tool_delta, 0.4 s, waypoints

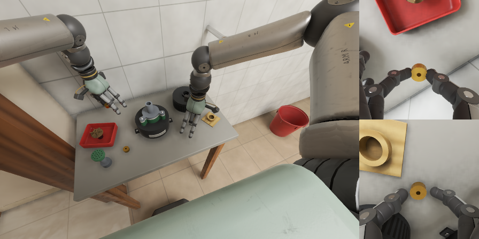R 74 536 411, 0 100 0, -45 0 -89, 32, tips 0 -26 145, 23 103 129, 0 24 146, -23 98 133. L -329 459 440, 1 100 -1, -93 1 36, 17, tips 0 18 144, 23 -78 145, 0 -17 146, -23 -78 145. Base. Camera 557, 0 80 61, 100 0 0

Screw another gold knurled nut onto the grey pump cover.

R500500502500500500486t500508500i500500500m500493500r500505496 L508442437500501482485t500484493i500500500m500525488r500500500 B500500500
